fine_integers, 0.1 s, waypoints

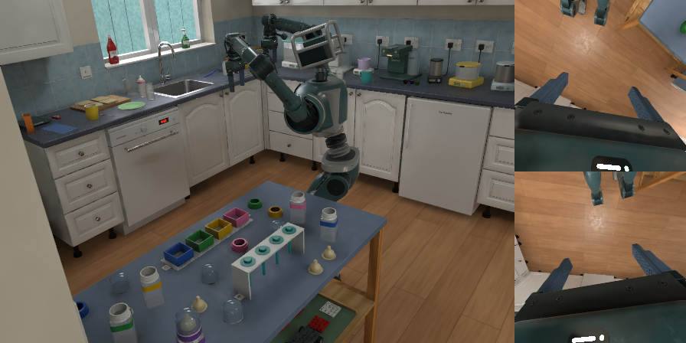R 321 -146 437, 0 0 -100, 0 100 0, 110. L 379 174 392, 0 0 -100, 0 100 0, 110. Base. Camera -423 1963 867, 34 -84 -42, -93 -35 -6
32081,-14617,43713,5,-31405,13,11000,37868,17441,39186,16,-31414,12,11000,0,0,0

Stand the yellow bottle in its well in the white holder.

32050,-14625,43721,4,-31414,6,11000,37860,17471,39236,16,-31415,2,11000,11210,28,1339
